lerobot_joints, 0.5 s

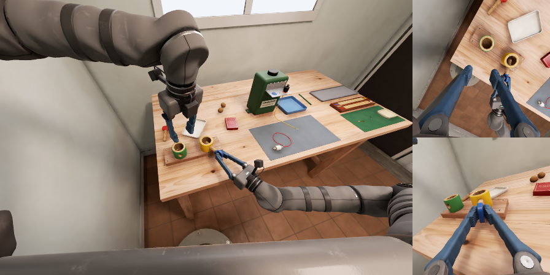R joints 39 59 -96 129 -57 -51 -44, 433 -80 57, 77 63 -4, 62 -77 -14, 11. L joints 118 24 -97 118 -107 109 -86, 401 61 247, 11 13 -99, 62 -78 -3, 42. Camera 97 -3 573, 65 -3 -76, -4 -100 0
{"right_j1.pos": 39.3, "right_j2.pos": 58.9, "right_j3.pos": -96.3, "right_j4.pos": 128.8, "right_j5.pos": -57.2, "right_j6.pos": -51.0, "right_j7.pos": -44.2, "right_grip.pos": 9, "left_j1.pos": 117.5, "left_j2.pos": 23.9, "left_j3.pos": -97.0, "left_j4.pos": 118.0, "left_j5.pos": -107.2, "left_j6.pos": 109.4, "left_j7.pos": -85.7, "left_grip.pos": 34}

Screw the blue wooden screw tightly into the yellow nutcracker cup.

{"right_j1.pos": 27.6, "right_j2.pos": 58.7, "right_j3.pos": -82.6, "right_j4.pos": 128.8, "right_j5.pos": -58.4, "right_j6.pos": -43.7, "right_j7.pos": 24.4, "right_grip.pos": 41, "left_j1.pos": 117.5, "left_j2.pos": 23.9, "left_j3.pos": -97.1, "left_j4.pos": 117.9, "left_j5.pos": -107.2, "left_j6.pos": 109.4, "left_j7.pos": -85.8, "left_grip.pos": 34}
